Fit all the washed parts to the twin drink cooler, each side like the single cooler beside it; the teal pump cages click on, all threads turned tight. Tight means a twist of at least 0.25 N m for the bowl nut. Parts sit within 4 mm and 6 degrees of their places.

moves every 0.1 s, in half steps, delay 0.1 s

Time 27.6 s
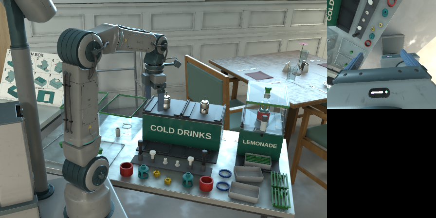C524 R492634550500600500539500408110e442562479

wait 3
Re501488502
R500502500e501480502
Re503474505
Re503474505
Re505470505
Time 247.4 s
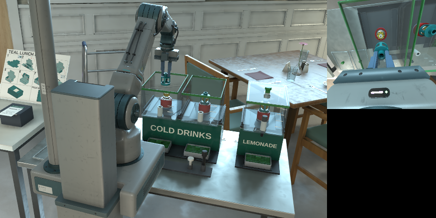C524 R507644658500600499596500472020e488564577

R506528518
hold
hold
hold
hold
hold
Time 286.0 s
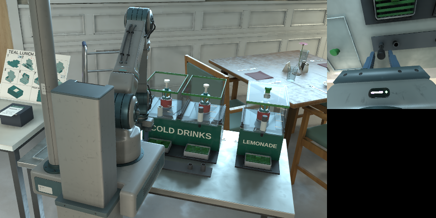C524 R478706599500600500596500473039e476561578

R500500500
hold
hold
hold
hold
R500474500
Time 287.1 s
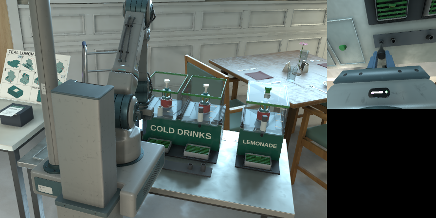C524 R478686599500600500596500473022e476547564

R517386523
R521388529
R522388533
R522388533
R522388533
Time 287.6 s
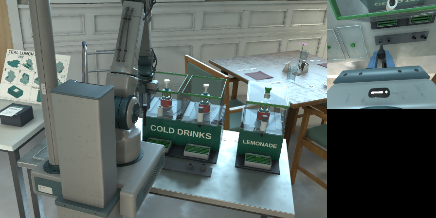C524 R483657606500600500596500473022e476534546

R522390533
R524390535
R526392536
R528394543
R530406551
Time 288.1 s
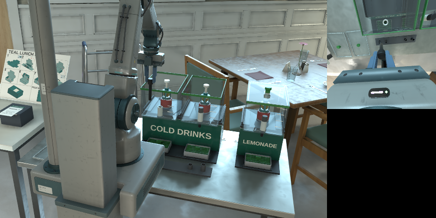C524 R489629615500600500596500473022e475530538

R535436563
R537474572
R537524570e533538563
R533562561
R527592545
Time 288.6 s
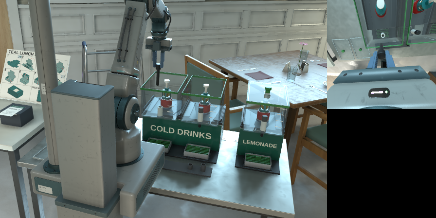C524 R498626632500600499596500473022e481538551

R519604528
R509592513
R505568505
R502534501
R501514498
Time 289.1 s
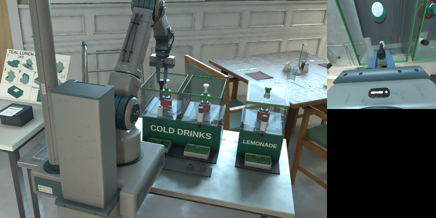C524 R501646636500600500596500473022e485545560

hold
hold
hold
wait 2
R497510489
R494520478499500498500
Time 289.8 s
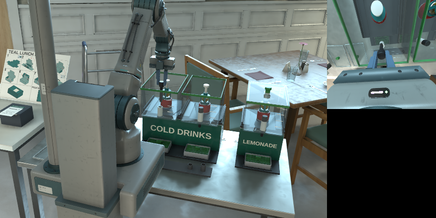C524 R501647635500600500596500473022e485545560

R496526478
R497526487
R499532496
R500540500
R500550500
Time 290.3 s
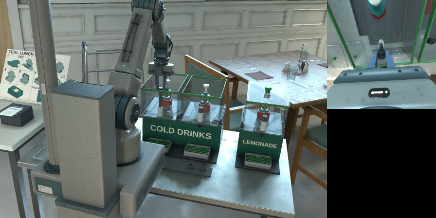C524 R500655632501600499596499473022e484546561

R500558500
R500560500
R498558499
R500548500
R500534500
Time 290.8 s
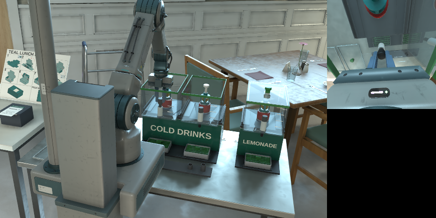C524 R500669632501600499596499473022e486552567

R500516500
hold
hold
R500500500500500500514
hold
hold
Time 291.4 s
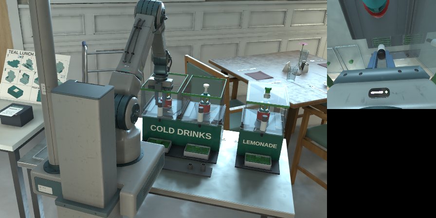C524 R500671632501600499596498473036e486553568

hold
R502488501
R502466501
R497438503
R490412508
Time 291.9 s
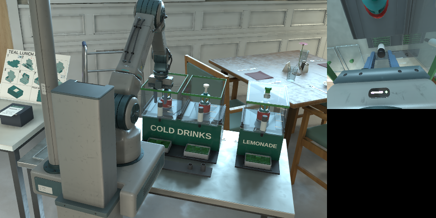C524 R500665632501600499596499473036e486550566

R475400508
R460402504
R442422491500500500508
R427446470
R415478454
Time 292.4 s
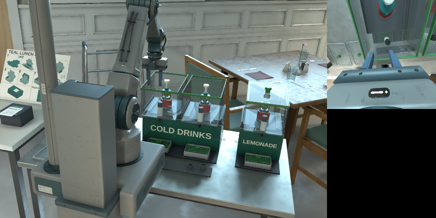C524 R488644631501600500596499472044e478540556

R411508447
R414538452499500502500
R419560462
R424576473
R429584481
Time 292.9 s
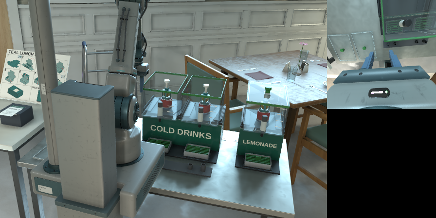C524 R467654620501600499596499472044e470538553

R431588486
R433590486
R434590484
R434590484
R434588482
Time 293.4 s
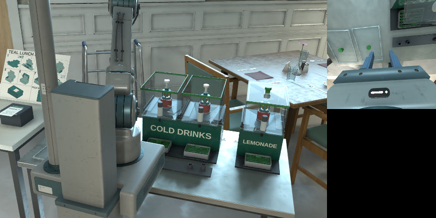C524 R450676616501600499596499473044e461547565

R435588480
R434588482
R434590482501500502500
R440592486
R448594486
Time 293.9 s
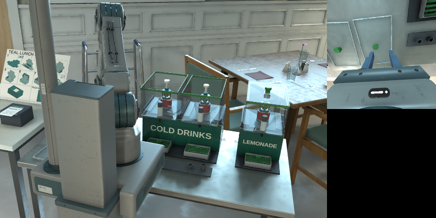C524 R434699612500600500596500473044e447561577

R459586489
R475568493
R490544497
hold
R500504500
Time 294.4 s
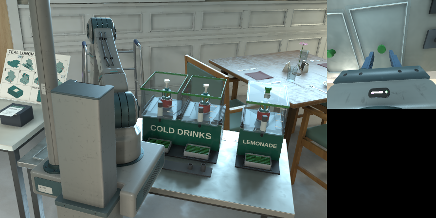C524 R428715610500600500596500473044e439573583

hold
hold
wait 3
R502514501
R502528501
R502538499
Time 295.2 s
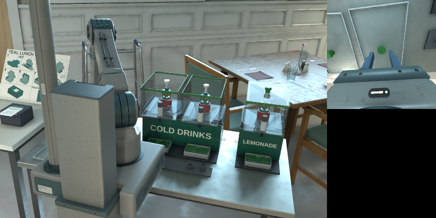C524 R428717610500600500596500473044e439575584

R500536500
R500534500
R500528500
R500518500
hold
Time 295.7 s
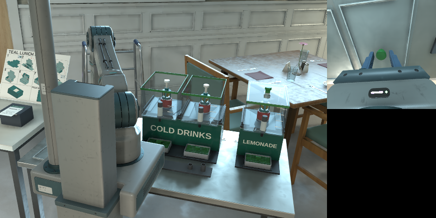C524 R428725610500600500596500473044e438582587

hold
R501500498500500500460
R501500498500500500460
R500500500500500500460
R500500500500500500490
R500500500500500500490
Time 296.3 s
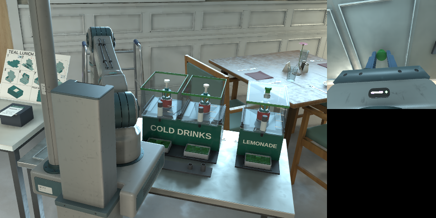C524 R428725610500600500596500473029e438582587

R500500500500500500490
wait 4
R500476500
R502448501
R505416505
R508396508
R512386516
R516386519e543420456
